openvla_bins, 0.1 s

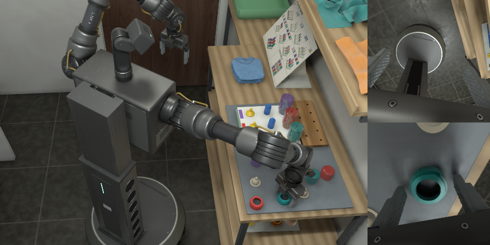R 409 301 1625, -3 64 77, 57 64 -52, 70. L -42 -295 1783, -2 65 76, 85 41 -32, 110. Base. Camera 1458, 2 -64 -76

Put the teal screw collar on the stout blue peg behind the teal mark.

128 128 128 128 128 128 163 128 128 128 128 128 128 255 128 128 128
